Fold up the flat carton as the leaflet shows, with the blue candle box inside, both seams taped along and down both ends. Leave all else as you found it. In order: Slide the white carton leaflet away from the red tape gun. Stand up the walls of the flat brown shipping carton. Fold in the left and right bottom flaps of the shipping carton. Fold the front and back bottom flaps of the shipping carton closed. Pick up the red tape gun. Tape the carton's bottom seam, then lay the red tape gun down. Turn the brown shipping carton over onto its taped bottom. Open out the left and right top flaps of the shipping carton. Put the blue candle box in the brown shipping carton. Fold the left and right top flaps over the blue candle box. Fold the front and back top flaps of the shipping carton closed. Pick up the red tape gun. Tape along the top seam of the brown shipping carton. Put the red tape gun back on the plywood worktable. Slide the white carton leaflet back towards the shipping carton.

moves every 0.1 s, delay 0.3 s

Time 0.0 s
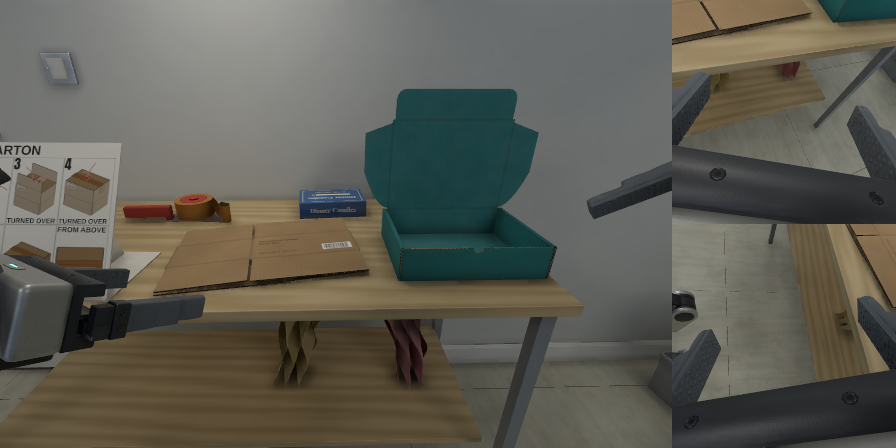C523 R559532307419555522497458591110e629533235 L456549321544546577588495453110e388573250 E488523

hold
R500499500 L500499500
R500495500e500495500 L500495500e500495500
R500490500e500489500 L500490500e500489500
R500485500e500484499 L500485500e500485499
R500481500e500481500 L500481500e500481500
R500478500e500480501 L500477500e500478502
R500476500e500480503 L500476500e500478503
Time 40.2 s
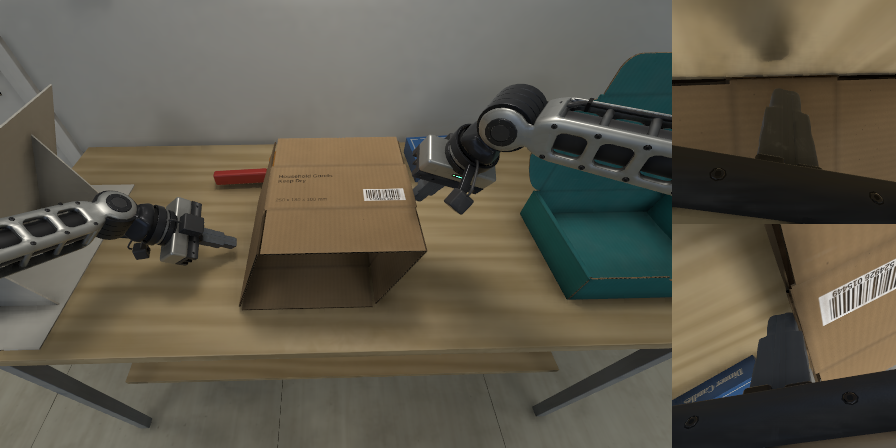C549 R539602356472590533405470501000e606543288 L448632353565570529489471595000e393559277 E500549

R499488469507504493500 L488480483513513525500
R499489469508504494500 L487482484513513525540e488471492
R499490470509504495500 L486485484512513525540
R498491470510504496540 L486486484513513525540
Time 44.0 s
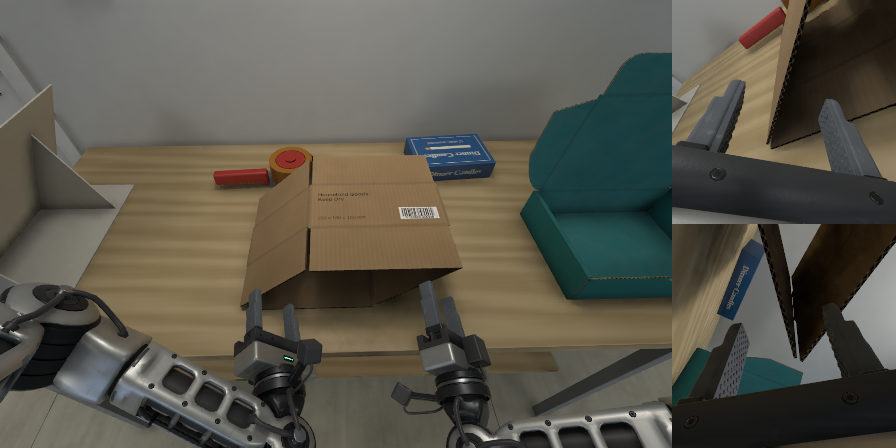C549 R542619319497500600433425498060e604580263 L474624317479516596567574502060e425580284 E500549

R499500530 L499501529e488501494
R498500535 L498500534e490500496
R499500531500500500480 L499499532500500500480
R499500523 L500499524
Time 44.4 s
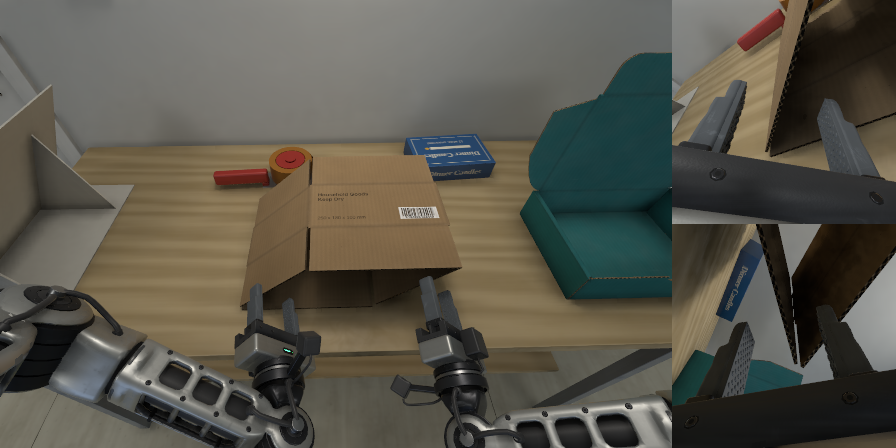C548 R542619324497500600433425498045e604579264 L474624321479516596567574502046e424580283 E500549

R500500514500500500475 L500500515500500500475
R500500506 L500500506
L500500502
hold
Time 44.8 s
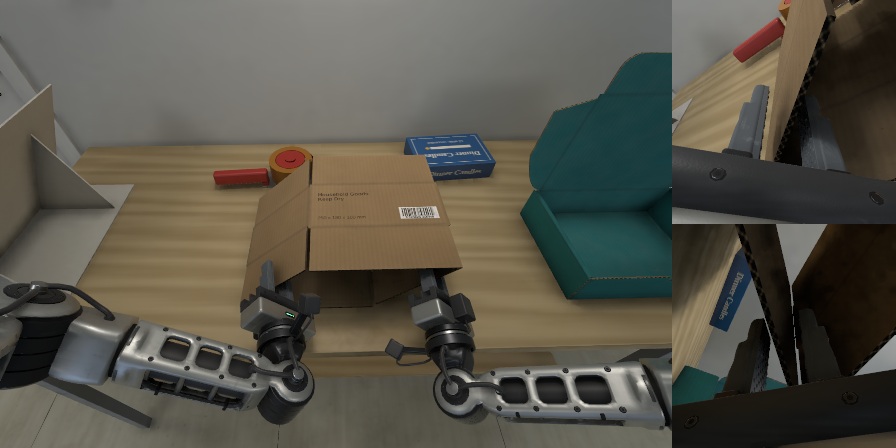C549 R541619336497499600433425498010e601578269 L473624333479516596567574502011e422579283 E500549

R500497500500500499500 L500498500500501499500
R498484500500500493500 L500486500500501493500
R497470500499500487500e510486506 L500472500500500486500
R497462502496499485500e514479508 L500464500497499484500
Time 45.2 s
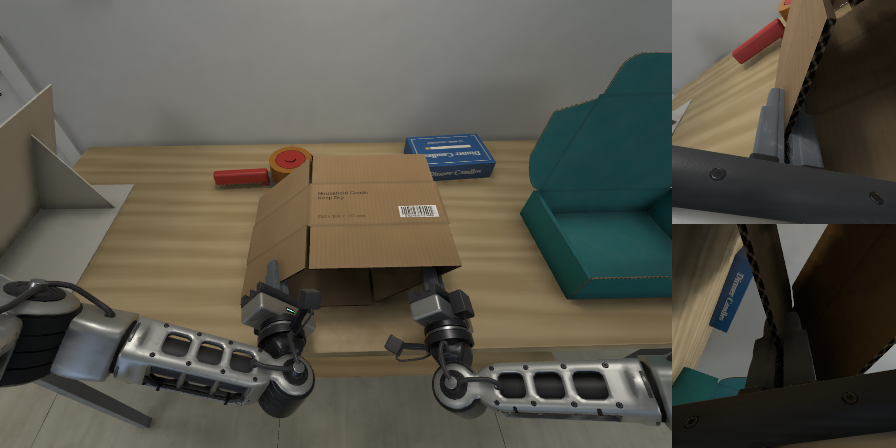C549 R541619337497500600433426498003e601578270 L473624334479516596567574502003e422579284 E500549

R497460504493498485500e515476507 L499462500493499485500
R497460504492498486500e514475507 L499461501491499486500
R497460504491498486500e511476508 L500462501491498486500
R497462505491497486500e509475509 L500464501491497486500
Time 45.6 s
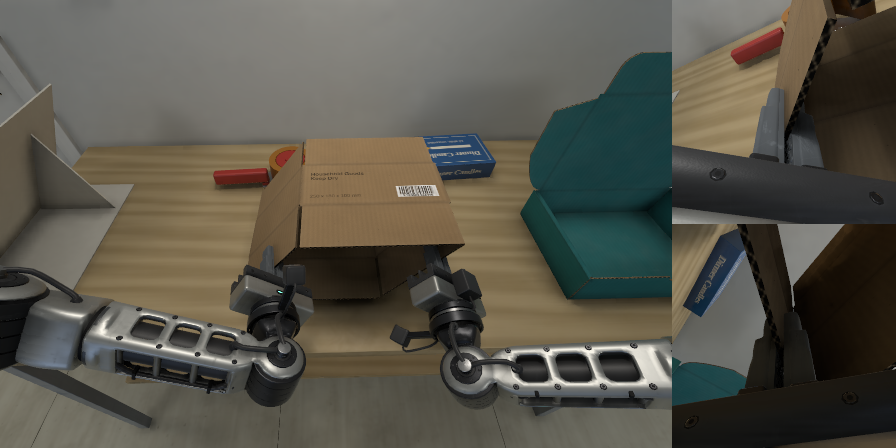C549 R540606337497506600420440501003e605572272 L473611334482525595580560500003e416575285 E500549

R497464507492496487500e507475510 L500465501492496486500
R497464507492495487500e506472511 L500465501492495486500
R497463507491495485500e504473511 L500464500491495485500
R497459509488492482500e503472509 L501458500489492481500
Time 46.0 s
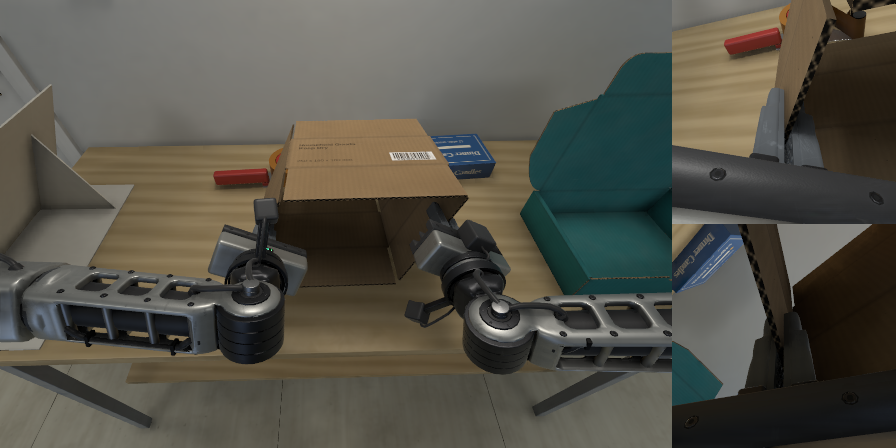C549 R539589339495521598409460504003e610561275 L473595335486542589591541496003e409567286 E500549

R496454511486489478500 L502453499486488478500
R495459510485485476500 L502457497485484476500e513488515
R493470509484481475500 L502468495484481475500e508479515
R493479507483479475500 L502476493483478474500e501472513
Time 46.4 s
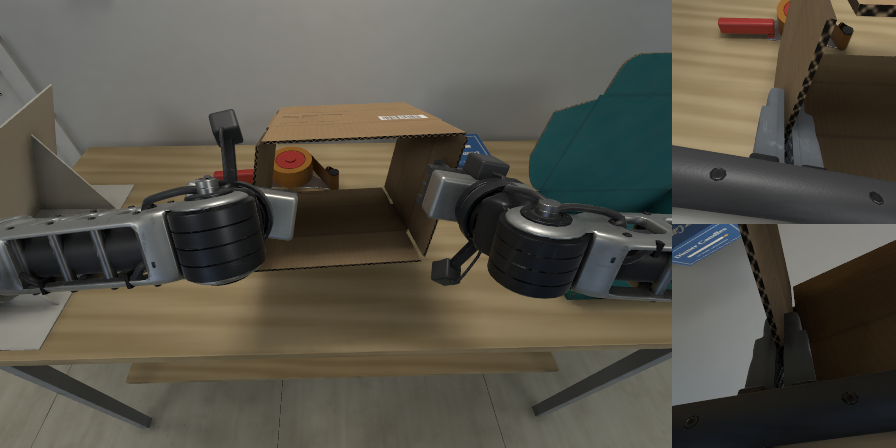C549 R538574342493536593402481500003e613549280 L473580335489557581598519500003e408562289 E500549

R493485504484477475500 L503481491484476475500e497470510
R493491501484475476500 L503486488484474476500e493470506
R493495498484473477500 L503489485484473477500e489470502
R494497495484475481500 L502492484484475481500e491471500
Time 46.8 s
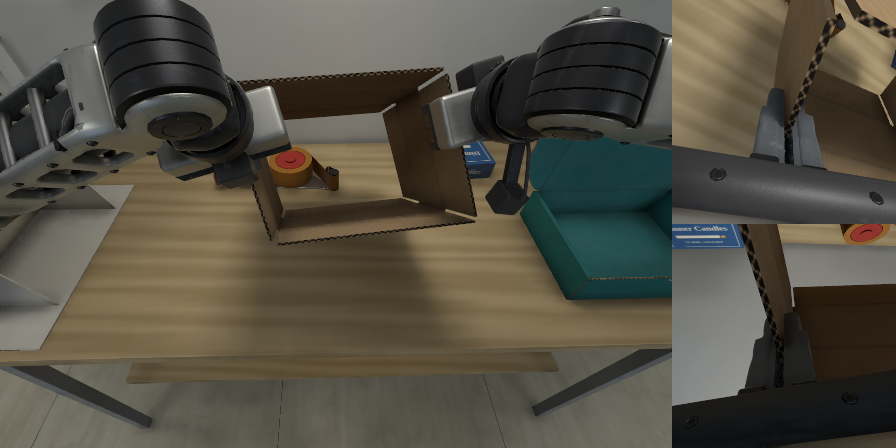C549 R535559346488562578405515473003e611531285 L474565332496578562595484527003e411553295 E500549

R495498494484480485500 L502494484483479486500e489472498
R498498496482490492500 L502494485481490492500e492474498
R500498499480503497500 L501494487480503498500e497476500
R501500503479515500500e489497508 L501498490479515501500e498476499
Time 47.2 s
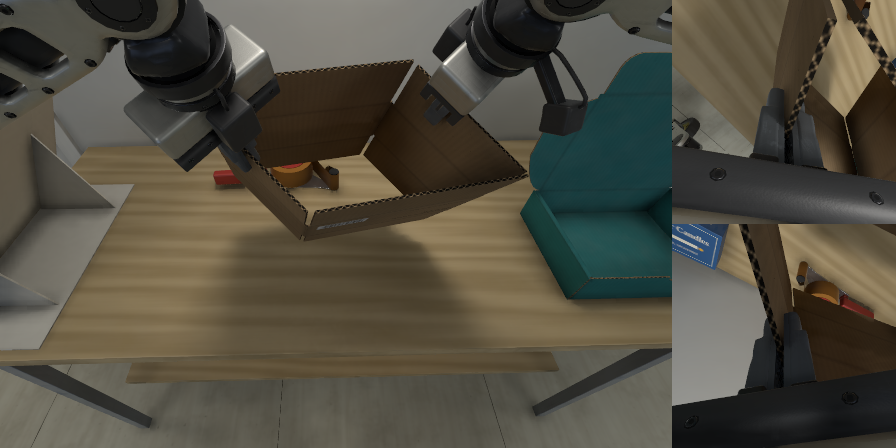C549 R532555345486585551435531431003e606521290 L476559325505592538565468569003e408539297 E500549

R503504505479524501500e477492514 L500502495478524502500e501474500
R503507507483525499500e477494513 L499504499482524500500e504484502
R502509508488520498500e481499511 L498506503487520499500e505498502
R502509508491517498500 L498507504490517498500e505501503
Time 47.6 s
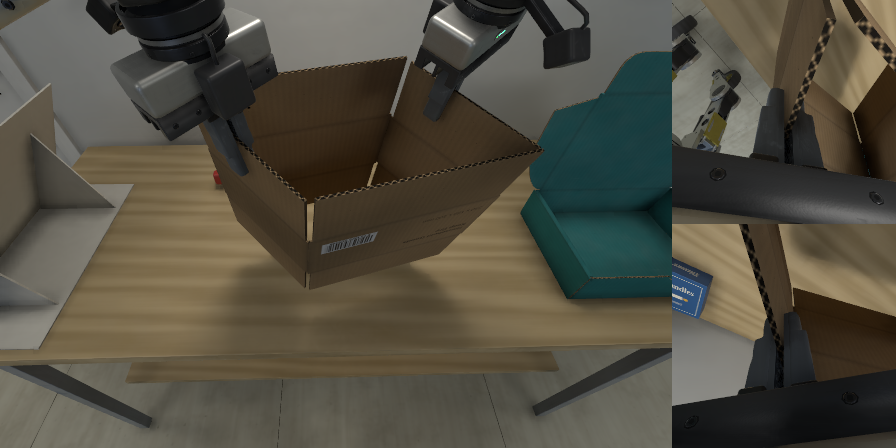C549 R531555345491596526432513428003e598517295 L476556320510599511568486572003e406528296 E500549

R502509507491516498500 L499507504491516498500e506497503
R501506505494511498500 L499505503494511499500e504498502
R500502502498505499500
L500500500
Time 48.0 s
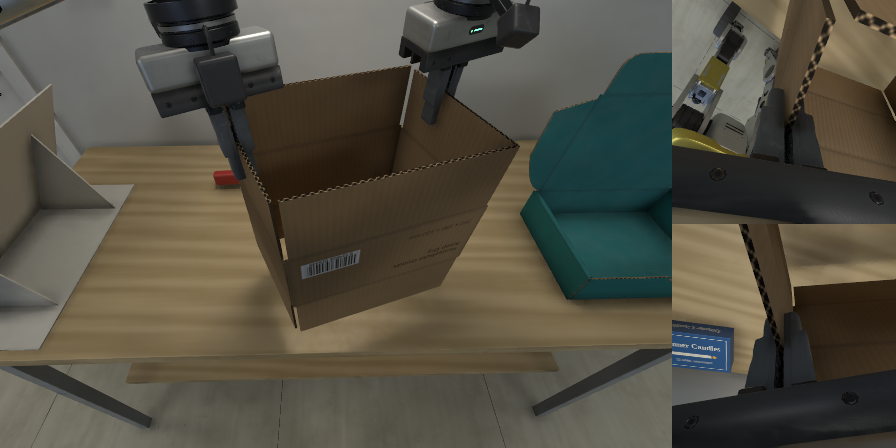C549 R532559349499600504411501455003e589516300 L476559321510598482590499544003e408524297 E500549

hold
hold
R500500500499500500500 B502500506
B505500519
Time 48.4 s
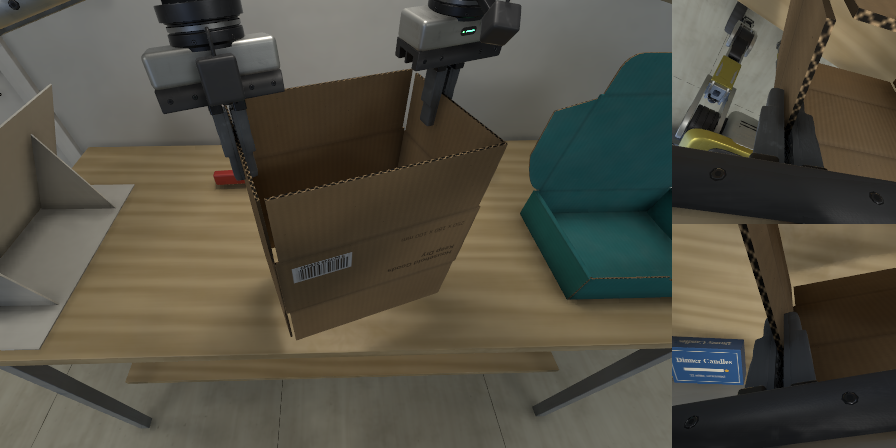C548 R533560350500600501407500462003e586517302 L476560321509597478593500538003e410524298 E500549

B509500535
B513501549
R498500500 L498500501 B516501560
L498500500500499500500 B518501565
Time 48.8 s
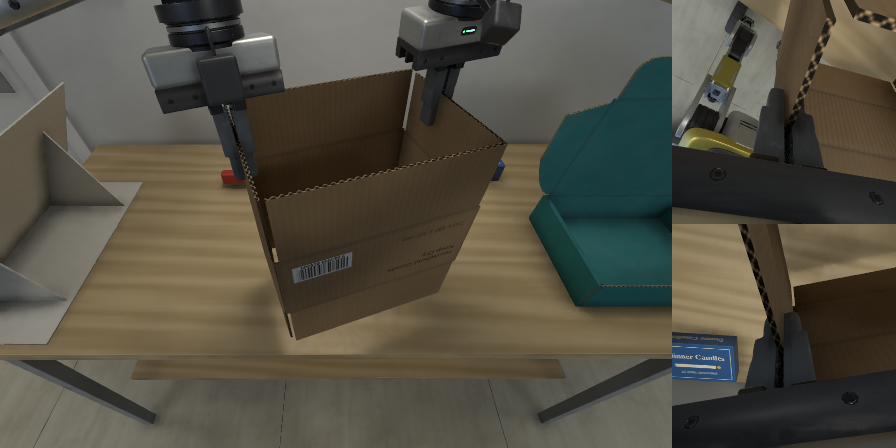C548 R532560350500600501407500462003e586517300 L476560321509597478592500538003e411524299 E500549

R499500500 L499500500 B518501566
B517501562
B514501554
B511501542
